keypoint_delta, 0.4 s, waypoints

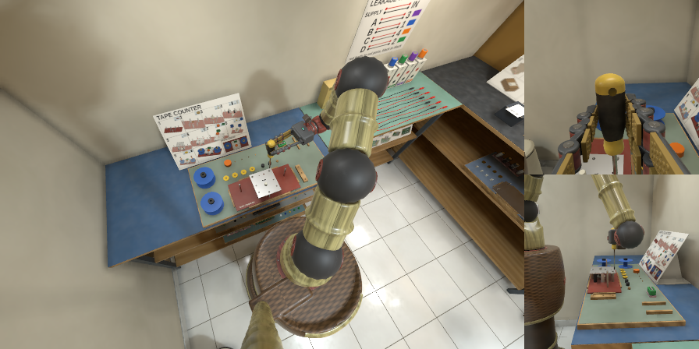R 45 678 505, -88 13 -46, -46 2 89, 32. Camera 1728, 0 87 49, 100 0 0

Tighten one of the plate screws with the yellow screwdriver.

R499501499485500529514498472
